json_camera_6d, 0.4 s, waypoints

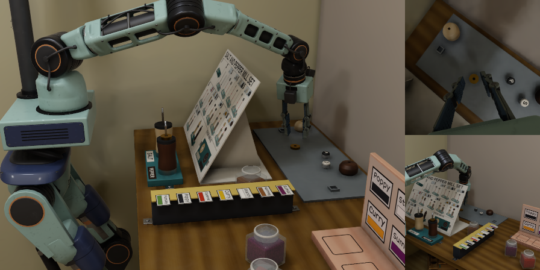R 297 -16 1496, 14 81 57, 88 16 -45, 46. Base. Camera 599, -1 -93 -36
{"arm": {"position": [0.297, -0.016, 1.496], "rotation": [0.462, -0.560, 0.688, 0.876, 0.163, -0.455], "gripper": 0.046}, "base": [0.000, 0.000, 0.000]}

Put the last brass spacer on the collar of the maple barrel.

{"arm": {"position": [0.297, 0.018, 1.508], "rotation": [0.466, -0.562, 0.683, 0.872, 0.161, -0.462], "gripper": 0.046}, "base": [0.000, 0.000, 0.000]}
